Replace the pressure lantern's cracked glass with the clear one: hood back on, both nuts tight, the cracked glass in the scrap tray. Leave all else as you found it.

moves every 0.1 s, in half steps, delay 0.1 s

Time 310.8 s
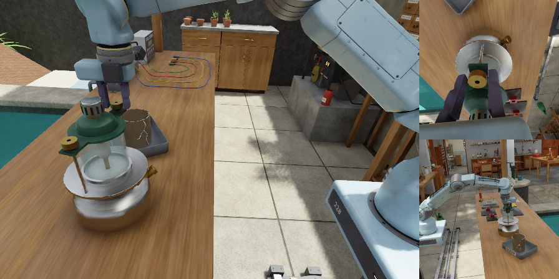C533 R455557370500600500598500518033e536497372

R494500506500438500500e495514512
R497500503500468500500
R498500501500490500500
hold
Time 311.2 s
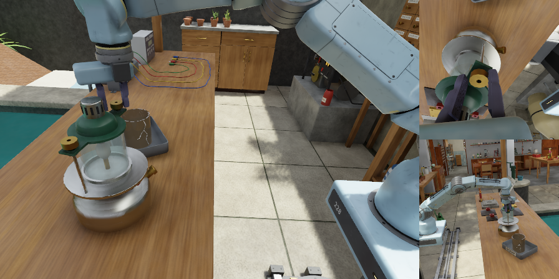C533 R454557371500600500585500553033e535499374

hold
R500500500500500500484
hold
hold
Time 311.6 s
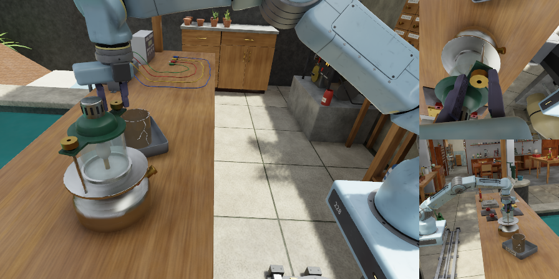C533 R454557371500600500585500553026e535499373

hold
hold
hold
R503500501500506500490
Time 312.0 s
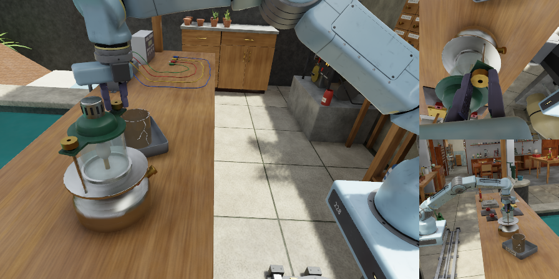C533 R454557371500600500585500553023e535499373

R502500499500528500500
R501500496500554500500
R502500493500578500500e499484477
R502498493500594500500
